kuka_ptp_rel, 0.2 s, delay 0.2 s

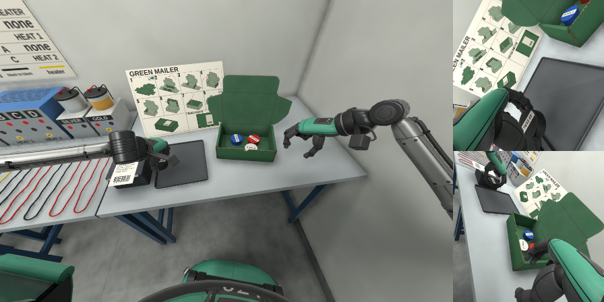R joints 35 45 -21 111 74 -76 -23, 488 -164 144, 4 8 -100, 53 84 10, 50, tips 15 15 124, 24 80 125, 6 79 125, -10 40 67, -22 39 59. L joints 97 81 -113 133 33 -66 62, 428 304 77, 0 26 -97, -100 2 0, 47, tips 15 -16 124, 24 -77 125, 6 -79 125, -10 -41 57, -21 -41 52. Torso joints 258. Base. Head 8 42. Camera 130 12 509, 66 10 -75, 14 -99 -2

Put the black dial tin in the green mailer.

R: PTP_REL {A1 0.08, A2 -0.08, A3 -0.04, A4 -0.31, A5 0.06, A6 0.01, A7 -0.19}
R: GRIP(50.3)
L: PTP_REL {A1 1.52, A2 -5.58, A3 2.50, A4 -3.40, A5 5.00, A6 1.53, A7 -5.10}
L: GRIP(32.5)
